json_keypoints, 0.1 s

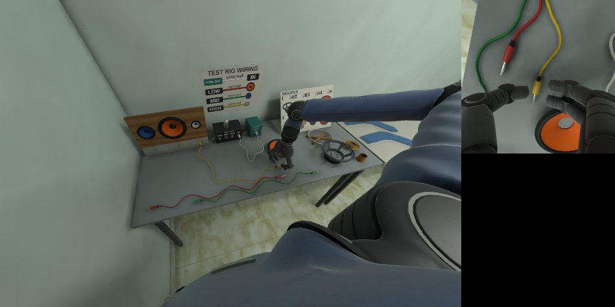R 537 -546 30, 3 -3 -100, 97 22 2, 29, tips 0 -26 159, 15 25 160, -15 25 160. Base. Head -25 48. Camera 126 -43 766, 61 -28 -74, -42 -91 0
{"arm": {"points": [532.6, -542.5, 149.7, 512.7, -551.8, 29.3, 560.3, -540.9, 30.5], "thumb": [0.0, -26.5, 158.6], "index": [15.2, 25.0, 160.2], "middle": [-15.2, 24.7, 160.1]}, "base": [0.0, 0.0, 0.000], "head": [-0.431, 0.831]}

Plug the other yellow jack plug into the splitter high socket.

{"arm": {"points": [532.8, -541.5, 148.1, 512.9, -550.7, 27.7, 560.5, -540.2, 28.9], "thumb": [0.0, -26.9, 159.0], "index": [15.2, 25.6, 160.1], "middle": [-15.2, 25.4, 160.1]}, "head": [-0.429, 0.831]}
